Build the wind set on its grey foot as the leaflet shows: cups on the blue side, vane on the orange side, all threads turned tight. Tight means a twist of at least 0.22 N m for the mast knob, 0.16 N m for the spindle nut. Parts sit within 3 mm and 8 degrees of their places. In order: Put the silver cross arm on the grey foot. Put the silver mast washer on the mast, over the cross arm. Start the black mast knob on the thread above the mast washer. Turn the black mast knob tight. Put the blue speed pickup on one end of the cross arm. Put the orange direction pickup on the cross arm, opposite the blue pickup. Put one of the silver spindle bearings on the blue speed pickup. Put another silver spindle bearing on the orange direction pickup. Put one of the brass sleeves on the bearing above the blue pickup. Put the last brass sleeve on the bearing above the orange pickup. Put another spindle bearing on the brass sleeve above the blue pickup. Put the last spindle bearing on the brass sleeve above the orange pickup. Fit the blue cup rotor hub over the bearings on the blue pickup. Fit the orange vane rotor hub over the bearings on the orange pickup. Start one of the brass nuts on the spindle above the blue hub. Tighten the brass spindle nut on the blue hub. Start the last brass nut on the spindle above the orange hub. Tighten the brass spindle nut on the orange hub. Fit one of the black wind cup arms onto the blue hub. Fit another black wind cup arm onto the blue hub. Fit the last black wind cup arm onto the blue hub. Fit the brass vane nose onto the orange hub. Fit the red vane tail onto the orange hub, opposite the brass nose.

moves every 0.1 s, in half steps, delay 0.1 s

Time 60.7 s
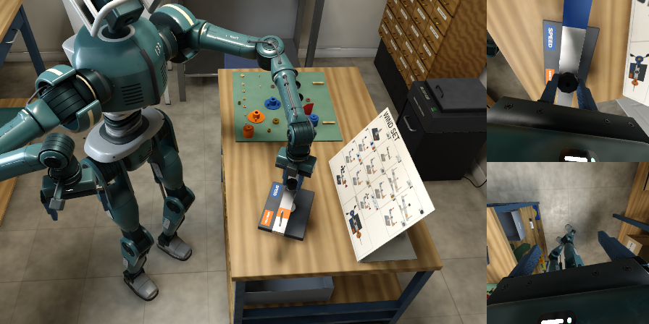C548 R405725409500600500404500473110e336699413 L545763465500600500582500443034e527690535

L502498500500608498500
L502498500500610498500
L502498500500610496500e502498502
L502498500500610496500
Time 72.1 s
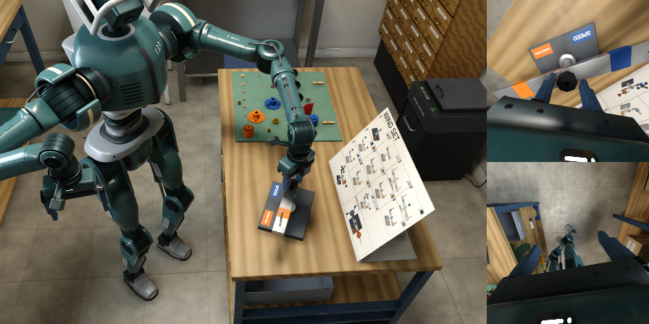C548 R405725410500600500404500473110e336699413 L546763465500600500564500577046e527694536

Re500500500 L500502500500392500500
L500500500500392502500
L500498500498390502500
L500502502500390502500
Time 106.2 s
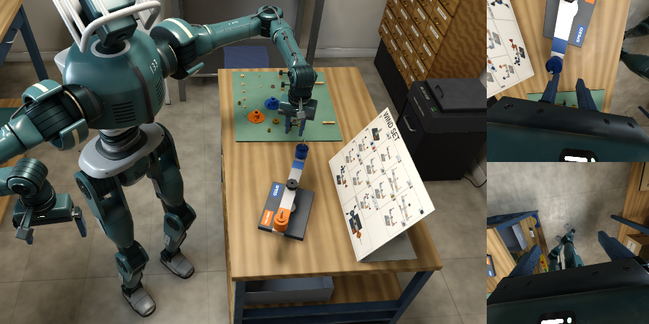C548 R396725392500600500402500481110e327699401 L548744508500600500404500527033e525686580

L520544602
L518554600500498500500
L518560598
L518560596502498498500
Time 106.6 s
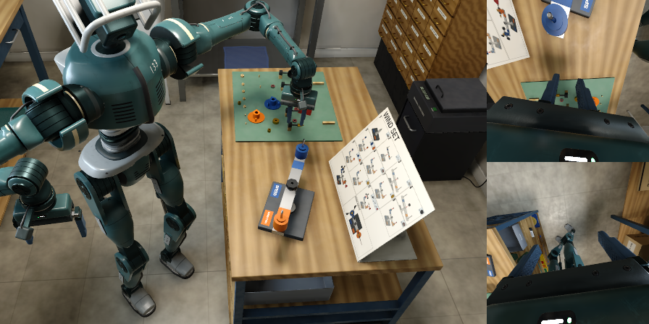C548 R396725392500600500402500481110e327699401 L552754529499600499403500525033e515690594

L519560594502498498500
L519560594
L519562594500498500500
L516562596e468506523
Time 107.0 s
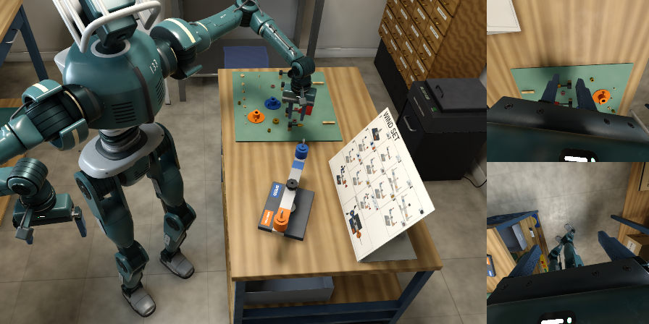C548 R396725392500600500402500481110e327699401 L556767549500600500403500524033e507691601

L516560596500498500500e474506518
L517560594e481504512
L517556590e487502505
L515546574
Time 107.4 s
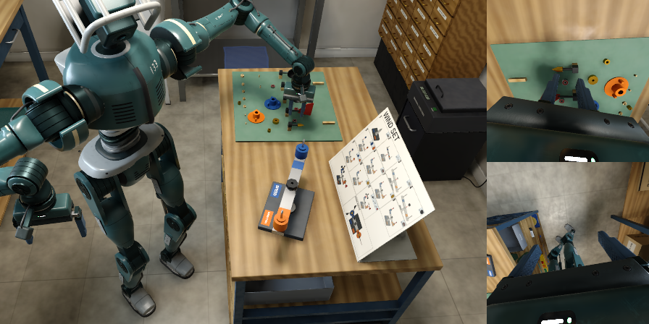C548 R396725392500600500402500481110e327699401 L559780569499600500403499523033e502692604

L511532549500498498500
L504516524
L501504508
hold
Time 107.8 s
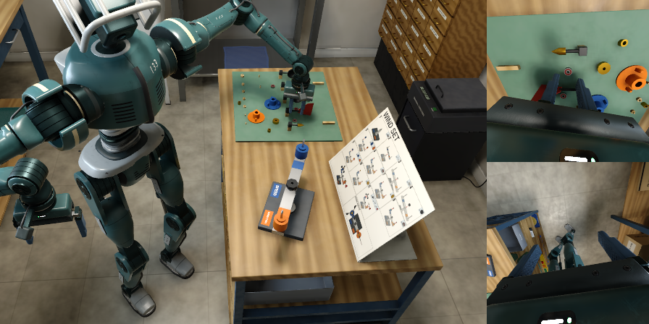C548 R396725392500600500402500481110e327699401 L561784575500600500403500522033e502692604

L500500500
L500502500
L500516500
L498530498
L498544498
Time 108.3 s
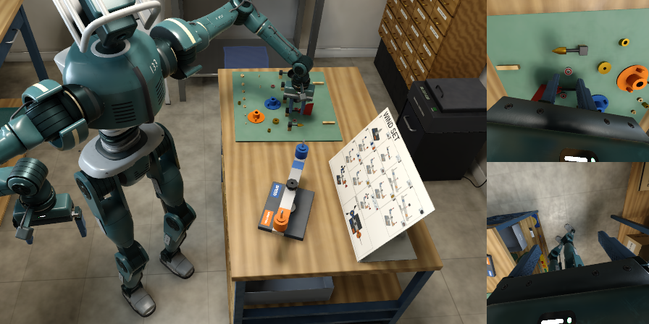C548 R396725392500600500402500481110e327699401 L561786575500600500403500522033e504692603

L500550500
L500542500
L500526500
L500512500
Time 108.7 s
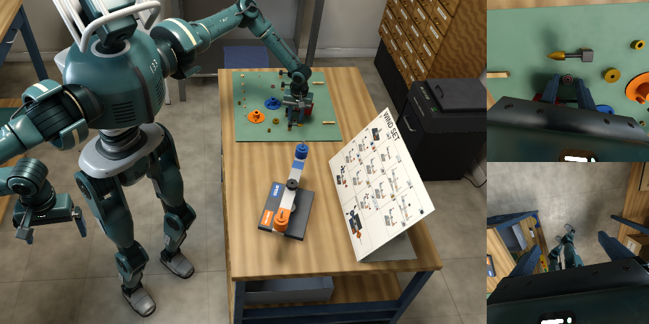C548 R396725392500600500402500481110e327699401 L561795575500600500403500522033e508692600

hold
hold
L500500500500500500467
hold
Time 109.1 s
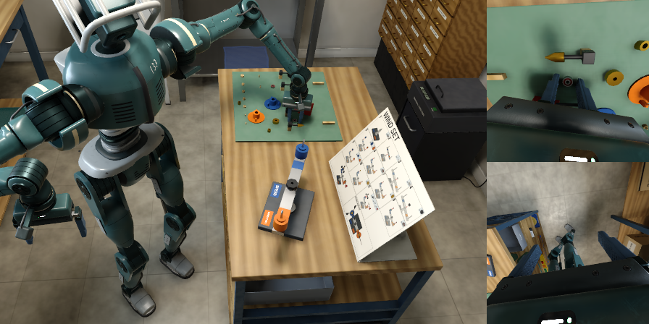C548 R396725392500600500402500481110e327699401 L561796575500600500403500522033e508692600

hold
hold
hold
hold
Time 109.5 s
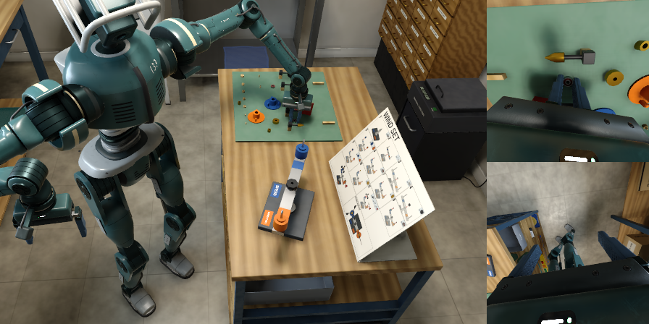C548 R396725392500600500402500481110e327699401 L561796575500600500403500522018e508692600

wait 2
L500480500
L500458500
L499434492
L498420480
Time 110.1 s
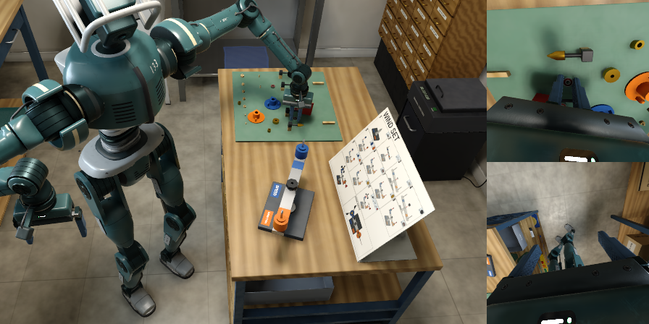C548 R396725392500600500402500481110e327699401 L561790575500600500403500522018e504691603

L497422451500498502500
L496434423500496502500
L493442407
L494442403500496500500
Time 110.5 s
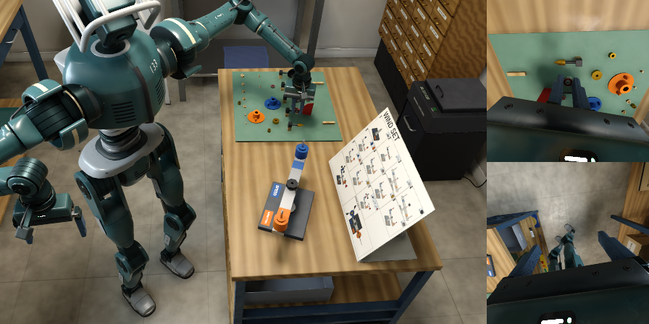C548 R396725392500600500402500481110e327699401 L560775563500600500402500521018e504691603

L493442405500496500500
L493442405500496500500
L493444405500496502500
L494444403
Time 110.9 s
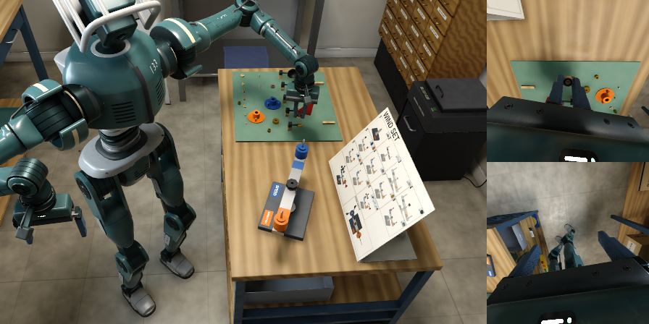C548 R396725392500600500402500481110e327699401 L559763544500600500402500518018e511690597

L494444403498496500500
L493442405
Re500498500 L493442407500496500500e546482442
L493444405500496502500
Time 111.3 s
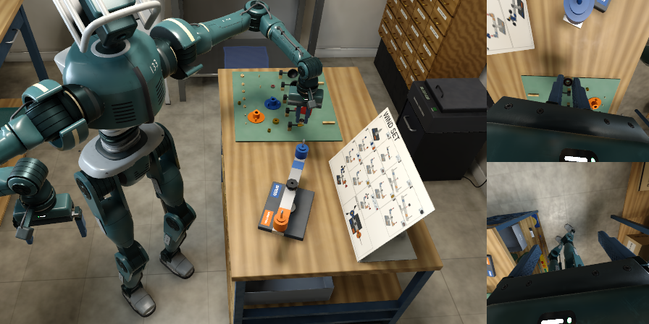C548 R396725392500600500402500481110e327699401 L557751524500600500401500516018e520689587

L496452403
L494466403500498500500
L496484421500498500500
L495502445
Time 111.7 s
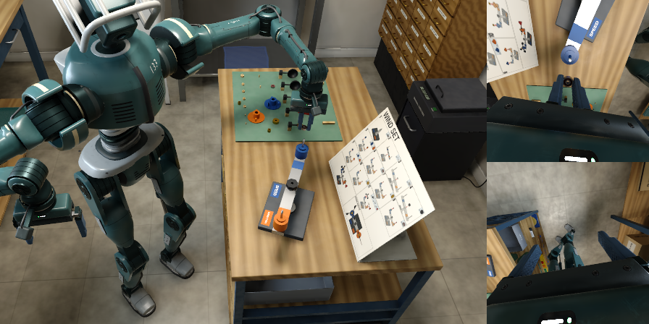C548 R396725392500600500402500481110e327698401 L556742504500600501401500514018e529685572

L499506474
L499504492498500500500
L500500500
hold
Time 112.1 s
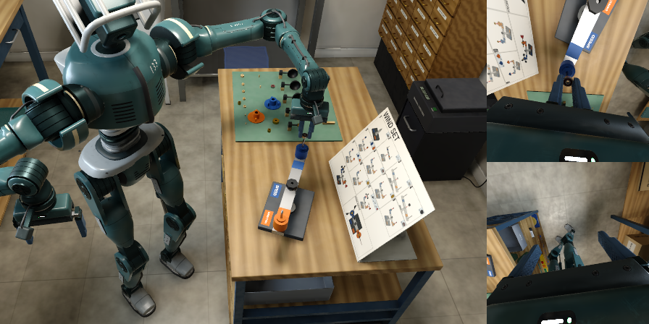C548 R396725392500600500402500481110e327698401 L556743499500600500401500513018e530685569

hold
hold
L502506504
L503510506
L503514508
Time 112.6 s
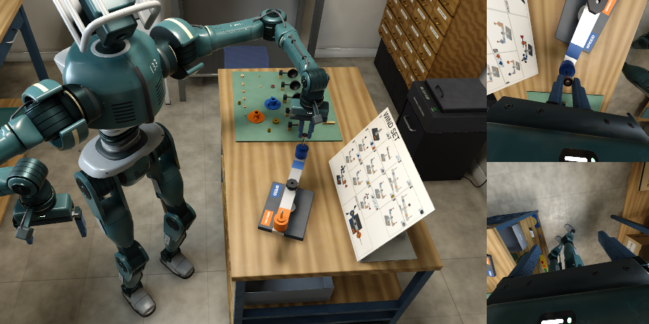C548 R396725392500600500402500481110e327698401 L556743499500600500401500513018e530686570

L501512508
L500512504
L500510500
L500510500
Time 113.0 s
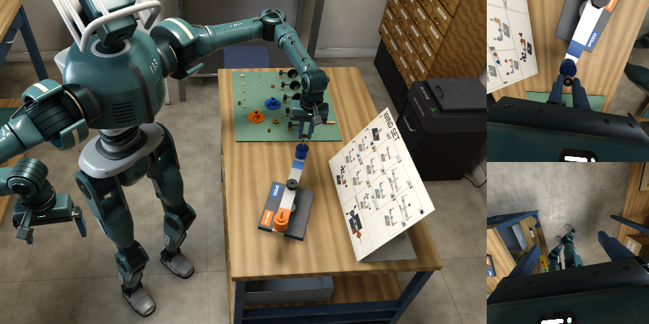C548 R396725392500600500402500481110e327698401 L556746500500600500401500513018e530686570

L500512500
L500512500
L500510500
hold
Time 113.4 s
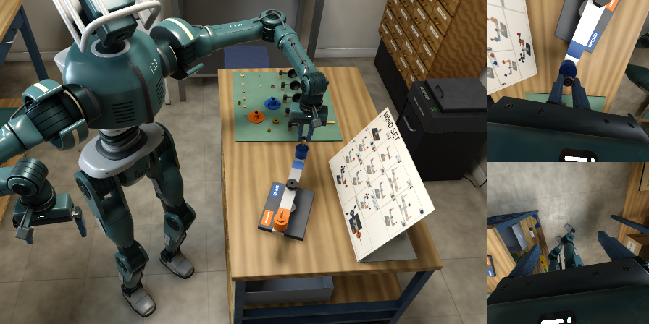C548 R396725392500600500402500481110e327698401 L556748500500600500401500513018e530687570

hold
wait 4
L500498500
hold
hold
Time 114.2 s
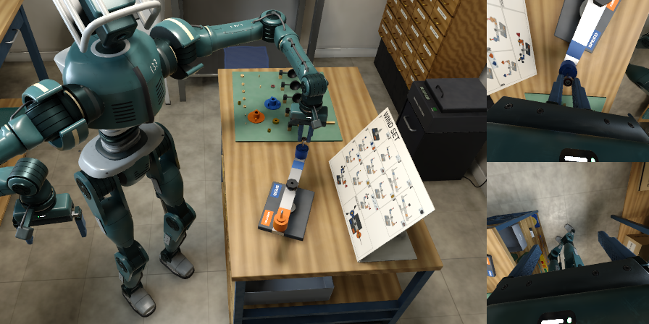C548 R396725392500600500402500481110e327698401 L556748500500600500401500513018e530687570

hold
L500512500
L500522500
L500530500
L500532500
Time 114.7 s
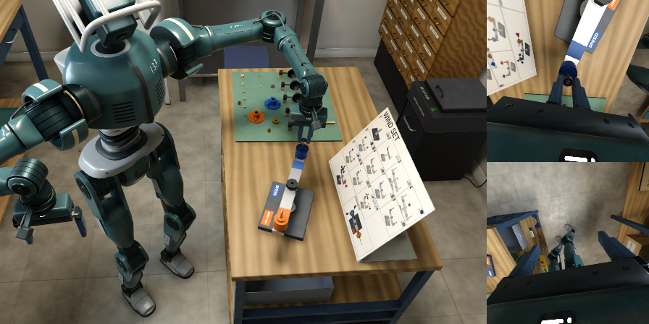C548 R396725392500600500402500481110e327698401 L556751500500600500401500513018e530688570

L500526500
L500516500
L500508500
L500504500500500500512
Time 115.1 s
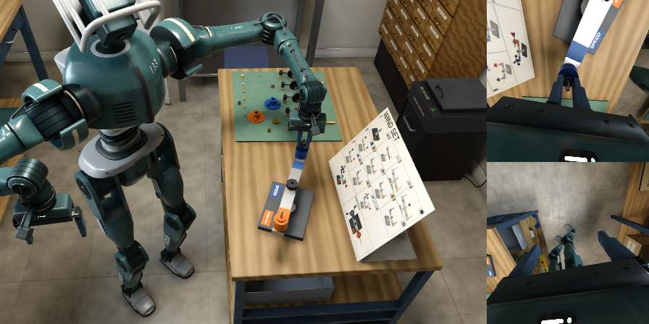C548 R396725392500600500402500481110e327698401 L556756500500600500401500513018e530689570

hold
hold
L500500500
hold
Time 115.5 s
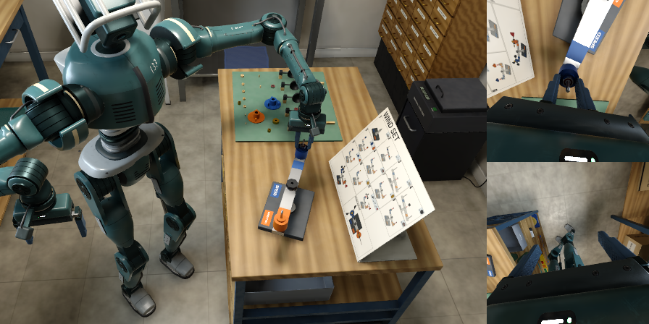C548 R396725392500600500402500481110e327698401 L556756500500600500401500513030e530689570

hold
L500480500e498488500
L500458502e498480504
L499436508
L500432520500502500503
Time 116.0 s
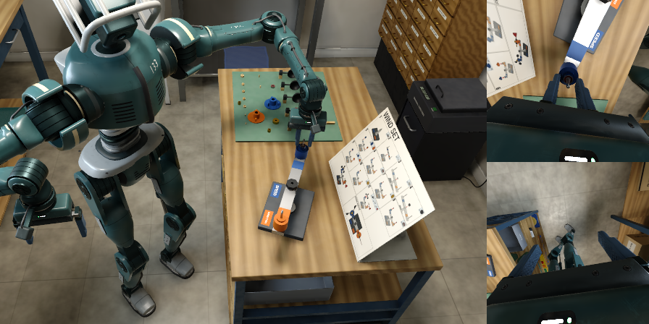C548 R396725392500600500402500481110e327699401 L556750501500600500401500513030e529686571

L505458553500504500500
L507496587500506500500
L510524605502508500500
L509536607502510500500
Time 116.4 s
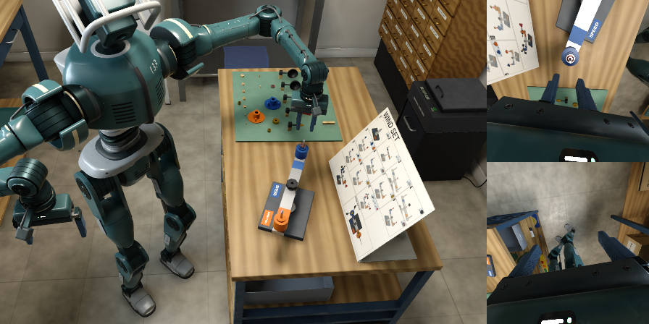C548 R396725391500600500402500481110e327699401 L557744513500600500401500516033e523687583

L510542605502510500500
L509542607500508500500
L509542607500508500500
L509542607500508500500
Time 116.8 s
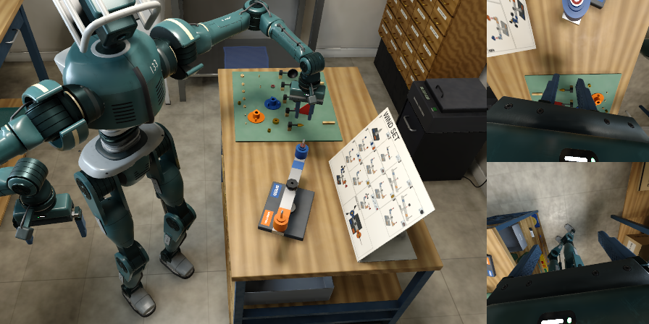C548 R396725392500600500402500481110e327699401 L559753536500600500403500523033e512690596

L510542605502510500500
L510540605502510498500
L508542605500508498500e455506532
L508542605500508500500e459508526
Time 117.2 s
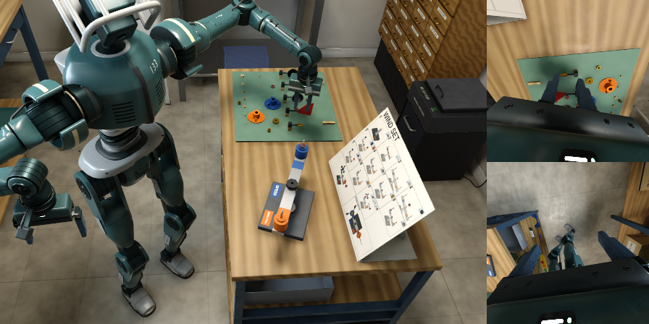C548 R396725392500600500402500481110e327699401 L561761558500600500404500530033e502691604

L510540605500508500500e466506521
L510540603502510500500e474502516
L508548601502508500500
L507552595502506498500
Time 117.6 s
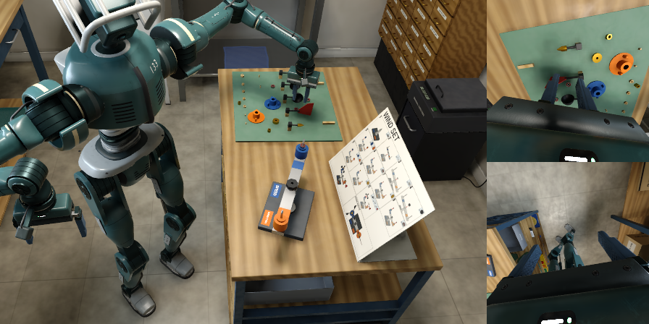C548 R396725392500600500402500481110e327699401 L563770580499600500407499536033e497692608

L507548573500504498500
L505538547
L502520520
hold
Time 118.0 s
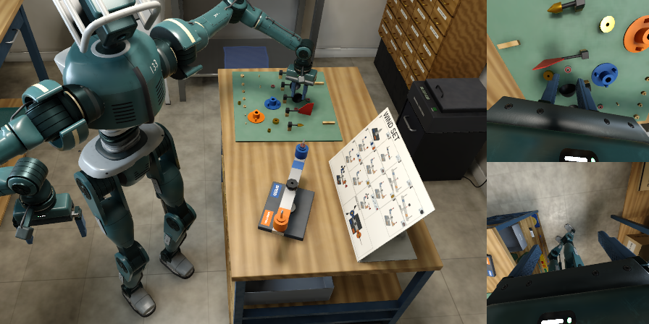C548 R396725392500600500402500481110e327699401 L564779593500600500407500538033e498692607

L500500500
hold
L500502500
L498512498
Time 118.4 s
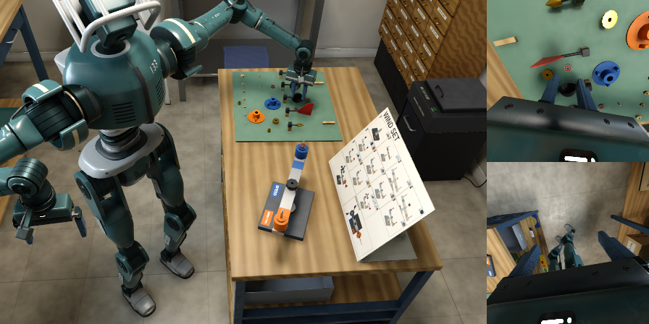C548 R396725392500600500402500481110e327699401 L564780593500600500407500538033e498692607

L498526496
L500542496
L500552496
L500554498
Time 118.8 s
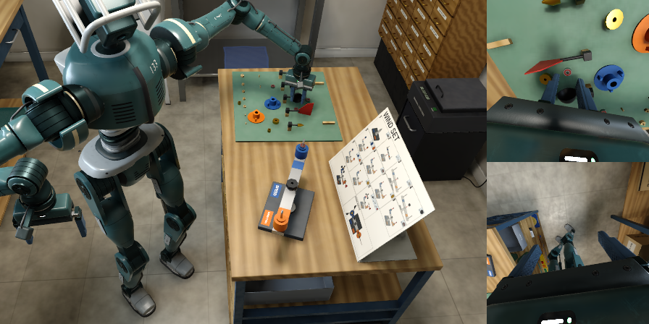C548 R396725392500600500402500481110e327699401 L564787593500600500407500538033e501692605

L500550500
L502538500
L502524500
L500510500
